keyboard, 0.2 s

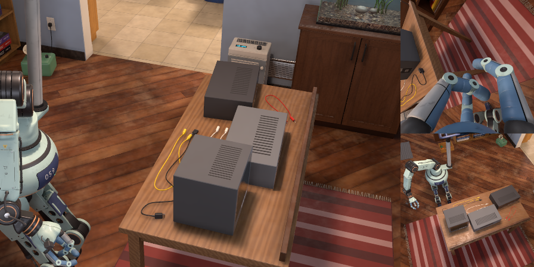R -342 1220 1035, 71 70 -6, -70 71 -8, 29, tips 0 28 103, 17 10 147, -17 10 146. Base. Camera 1307, 2 58 81, 100 -3 0

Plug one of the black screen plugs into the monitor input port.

> d30 f2 w36 i3 q1
